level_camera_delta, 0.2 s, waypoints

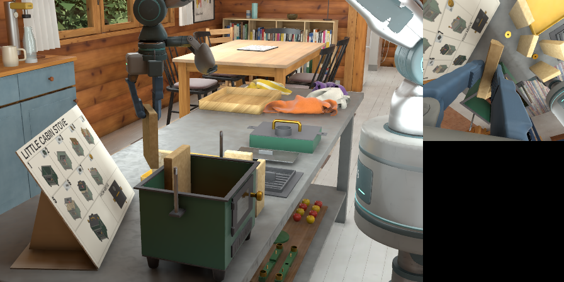R -141 309 1247, -1 100 -1, 96 1 27, 19. Base. Camera 590, 0 29 96, 100 0 0

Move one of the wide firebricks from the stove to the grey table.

R494564541501485500481 B500500500
